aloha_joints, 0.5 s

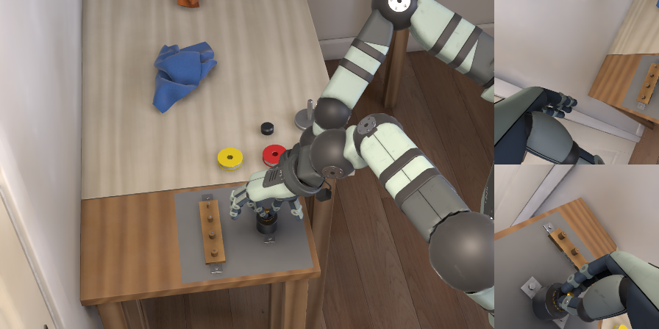R joints 116 19 45 107 32 20 -29, 525 -63 56, 1 0 -100, 93 37 1, 4, tips 13 30 104, 20 44 105, 5 49 106, -8 35 50. L joints 157 26 53 114 59 -16 -7, 478 129 319, 0 0 -100, -100 0 0, 81, tips 13 10 103, 18 -89 104, 3 -89 105, -11 -90 102. Torso joints 715. Base. Camera 309 871 1327, 17 -63 -76, -97 -24 -2
[2.736, 0.451, 0.929, 1.985, 1.030, -0.271, -0.114, 1.00, 0.013, 0.010, 0.103, 0.018, -0.089, 0.104, 0.003, -0.089, 0.105, -0.011, -0.090, 0.102, 2.021, 0.336, 0.790, 1.876, 0.556, 0.348, -0.511, 0.05, 0.013, 0.030, 0.104, 0.020, 0.044, 0.105, 0.005, 0.049, 0.106, -0.008, 0.035, 0.050, 0.715, 0.000, 0.000, 0.000]

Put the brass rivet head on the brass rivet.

[2.736, 0.451, 0.929, 1.984, 1.030, -0.271, -0.114, 1.00, 0.013, 0.010, 0.103, 0.018, -0.089, 0.104, 0.003, -0.089, 0.105, -0.011, -0.090, 0.102, 2.019, 0.336, 0.790, 1.875, 0.555, 0.347, -0.512, 0.10, 0.013, 0.028, 0.105, 0.020, 0.046, 0.105, 0.005, 0.051, 0.106, -0.008, 0.035, 0.050, 0.715, 0.000, 0.000, 0.000]
